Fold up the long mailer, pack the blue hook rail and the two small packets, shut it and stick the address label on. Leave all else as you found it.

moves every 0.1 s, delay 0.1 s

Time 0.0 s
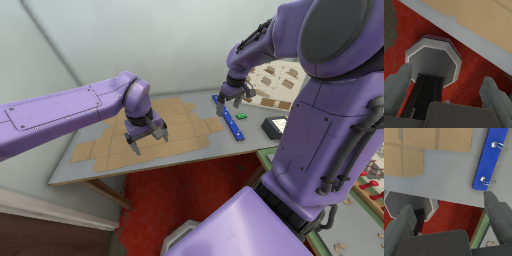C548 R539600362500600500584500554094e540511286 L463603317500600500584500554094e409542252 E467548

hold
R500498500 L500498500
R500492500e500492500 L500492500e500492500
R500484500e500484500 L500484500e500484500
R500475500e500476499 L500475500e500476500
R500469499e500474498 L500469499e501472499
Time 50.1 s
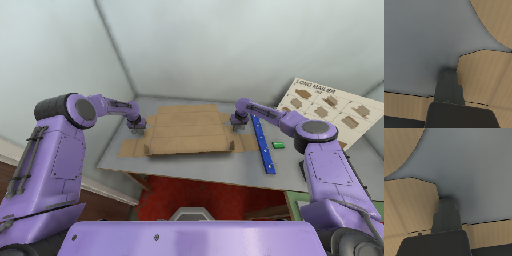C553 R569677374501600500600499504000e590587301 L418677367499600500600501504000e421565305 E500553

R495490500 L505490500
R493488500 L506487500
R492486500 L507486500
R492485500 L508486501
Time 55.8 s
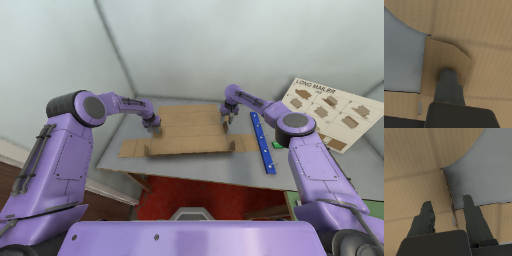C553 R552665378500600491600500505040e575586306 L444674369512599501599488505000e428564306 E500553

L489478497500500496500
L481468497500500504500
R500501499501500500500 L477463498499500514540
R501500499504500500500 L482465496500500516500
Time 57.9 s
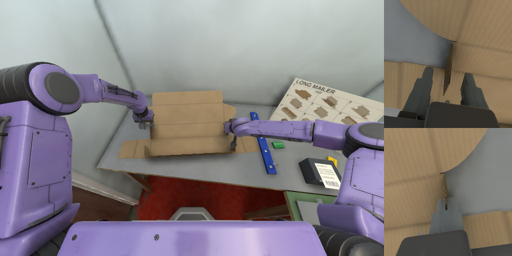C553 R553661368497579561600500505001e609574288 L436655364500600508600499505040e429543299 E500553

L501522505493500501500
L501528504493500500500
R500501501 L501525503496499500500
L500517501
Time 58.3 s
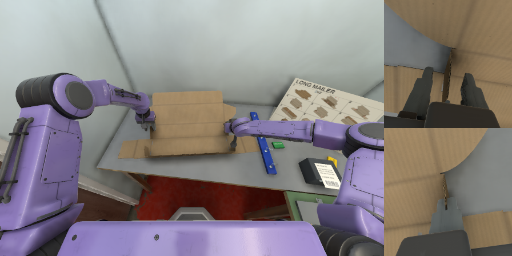C553 R553661368497579561600500505001e610574288 L436663365500600501600500505040e430552303 E500553

L500509500500500500460
L500504500
hold
hold
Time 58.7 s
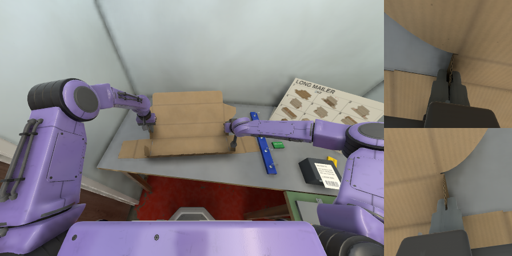C553 R553661368497579561600500505001e610575288 L436666366500600500600500505006e430554304 E500553

R498500500 L499501500
R492500500 L493501499
R485500500 L486501499
R477500499 L478501499
R474500499 L475501499
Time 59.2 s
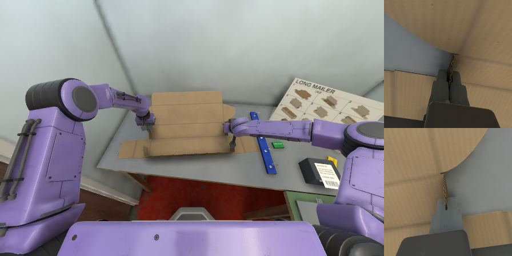C553 R550661368498579561600500504001e607574290 L433665365500600500600500505006e427554304 E500553

R476500499 L477501499
R481500500501499501529 L483501499
R489500500 L490501499
hold
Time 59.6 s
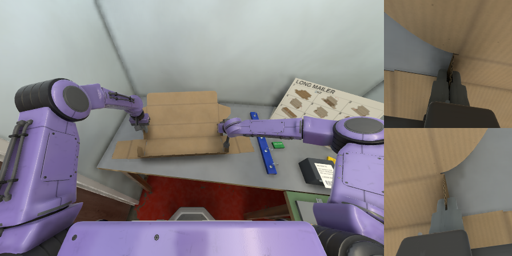C553 R543661368497579561600500505025e603575293 L427666365500600500600500505006e424554303 E500553

hold
R500500500
hold
R500499500
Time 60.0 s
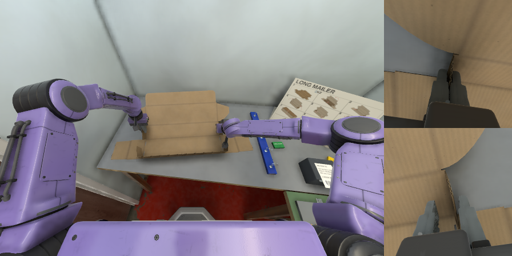C553 R542661368497579561600500505030e603575293 L426666365500600500600500505006e424554303 E500553

R500495497
R500490492
R501481485 L500500500504500501500
R501475478499500500510 L500499498508500501500
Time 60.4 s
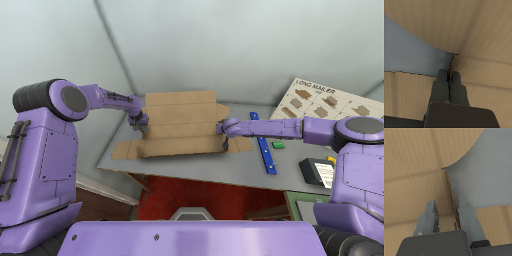C553 R542658365497579562600500505030e605573292 L426666364500600500600500505006e424554303 E500553

R504472466493500499500 L500498495514500501500
R506475452486500499500 L500497492519500501500
R507484437481500499500e519483477 L500497490523500501500
R507493429479500499500e518488477 L500497489525500502500
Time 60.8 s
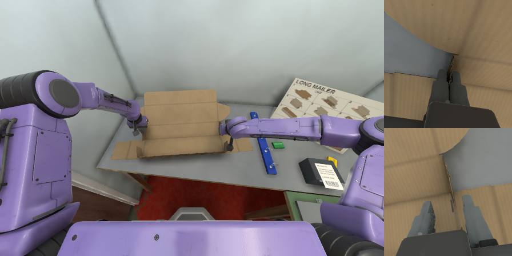C553 R544649351497585552600500505040e611566285 L426664363499598519600500506006e425545299 E500553

R506501432481500499500e516495480 L501498489524501502500
R505505444485500498500e511497486 L501498490522501502500
R502505465490500499500 L501500492518501501500
L499500494514500501500
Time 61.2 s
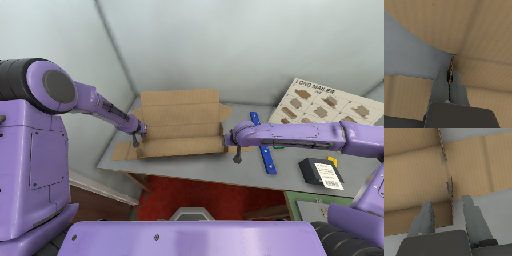C553 R545650331498593535600500505040e616565279 L426663359498590544600500505006e431539297 E500553

R500501496
hold
R500501500 L500502500501500500500
hold
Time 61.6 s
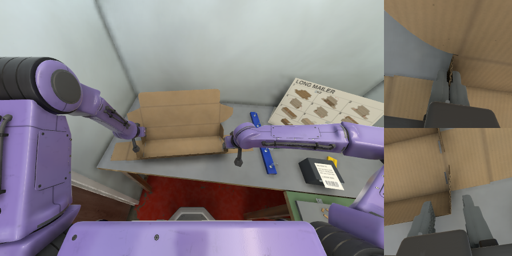C553 R545650329498594534600500505040e616565279 L426663358497586550600500505006e433539297 E500553

hold
hold
R500509505500499499500
R501518509499498499500
R500526511
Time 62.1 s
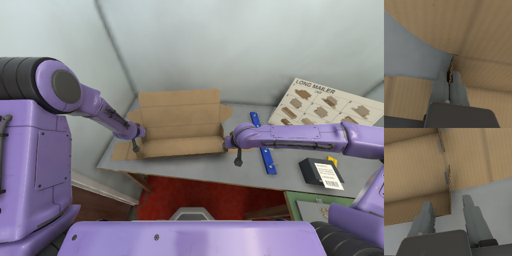C553 R545653331498594533600500506040e615566281 L426663358497586551600500505006e433539297 E500553

R498525510
R497518507
R497510504501500500460 L500503500
R499504502 L500504500
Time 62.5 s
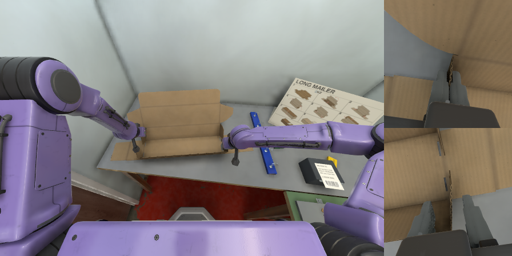C553 R545660333498595533600499507040e612568284 L426663358497586551600500505006e433539296 E500553

R499502500500500500500 L500504500501500501500
R500501502496500500500 L500504499502500501500
R499501505491500500500 L500504498504500501500
R499502508486500499500e490499510 L500504497508500501500
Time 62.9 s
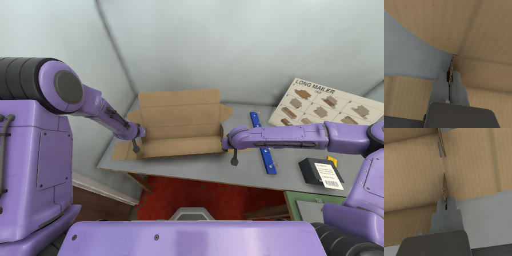C553 R545660334498596530600500507001e611568285 L426663358497585553600500506006e435539297 E500553

R499503510483500499500 L500504495511500501500e518508505
R499504511482500498500 L500505493515500501500e522512507
R499504511483500499500 L500505492517500501500
R499503508488500499500 L500505491517500502500
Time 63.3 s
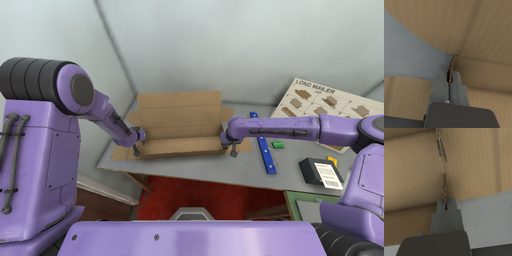C553 R544661337500599511600499507001e606568291 L426663356496576565600500506006e441542299 E500553

R499502505 L500506491516500502500
L500507492514500501500
L500507493512500501500
L500507495507500501500
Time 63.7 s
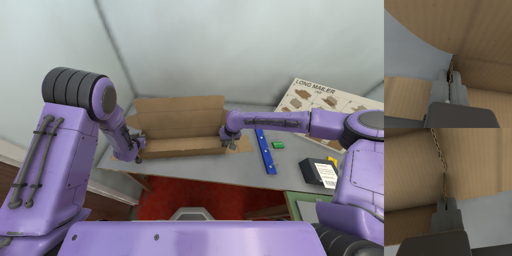C553 R544661338500600503600499507001e604568292 L426663353495560580600501506006e447549302 E500553

L500506498503500501500
L500506499
hold
hold
R499501501500500500523
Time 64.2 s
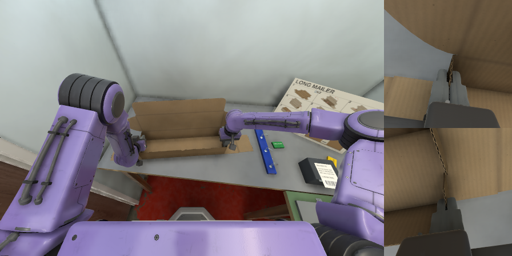C553 R544661338500600504600499507001e604568292 L426663353495557582600501505006e448550302 E500553

R500501500
R500500500
R501497500
R501489500
